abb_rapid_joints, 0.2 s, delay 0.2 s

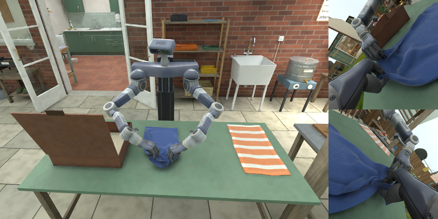R joints 36 69 -87 66 118 -56 -80, 557 -56 864, 14 27 -95, -1 96 27, 1, tips 17 45 122, 21 62 126, 4 61 125, -13 56 122, -28 57 109. L joints 31 72 -84 57 116 -64 -82, 584 74 868, 13 -19 -97, 6 98 -18, 0, tips 16 -48 121, 23 -60 126, 4 -57 124, -13 -53 122, -28 -55 109. Torso joints 549. Base. Camera 1415 71 1744, -85 -5 -52, -5 100 -2
T_ROB_R: MoveAbsJ [36.0,68.7,-87.3,66.4,118.3,-56.1,-79.5], vmax, fine, tool0;
T_ROB_R: g_MoveTo 1.2;
T_ROB_R: Set_thumb [17.4,45.1,121.7];
T_ROB_R: Set_index [21.5,61.9,126.2];
T_ROB_R: Set_middle [4.3,60.6,124.9];
T_ROB_R: Set_ring [-13.0,55.6,121.9];
T_ROB_R: Set_little [-28.0,56.8,109.3];
T_ROB_L: MoveAbsJ [30.8,71.6,-83.8,57.0,116.5,-63.6,-82.4], vmax, fine, tool0;
T_ROB_L: g_MoveTo 0.0;
T_ROB_L: Set_thumb [16.3,-47.8,120.7];
T_ROB_L: Set_index [22.6,-59.9,125.7];
T_ROB_L: Set_middle [4.1,-57.0,124.2];
T_ROB_L: Set_ring [-12.6,-53.5,121.9];
T_ROB_L: Set_little [-27.6,-55.2,109.3];
Set_torso [549.2];
Set_base [0.0,0.0,0.0];

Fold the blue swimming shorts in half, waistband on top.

T_ROB_R: MoveAbsJ [42.6,70.3,-89.3,80.0,112.4,-50.6,-72.9], vmax, fine, tool0;
T_ROB_R: g_MoveTo 0.0;
T_ROB_R: Set_thumb [18.4,67.0,110.7];
T_ROB_R: Set_index [20.2,42.4,118.8];
T_ROB_R: Set_middle [4.6,53.1,121.7];
T_ROB_R: Set_ring [-12.9,54.7,121.7];
T_ROB_R: Set_little [-27.9,56.3,109.3];
T_ROB_L: MoveAbsJ [38.6,72.7,-85.3,72.3,112.2,-58.8,-76.0], vmax, fine, tool0;
T_ROB_L: Set_thumb [18.5,-66.1,111.3];
T_ROB_L: Set_index [20.3,-41.6,118.4];
T_ROB_L: Set_middle [4.5,-50.6,121.3];
T_ROB_L: Set_ring [-12.6,-52.9,121.9];
T_ROB_L: Set_little [-27.5,-55.6,109.3];
Set_base [-0.1,0.0,0.0];
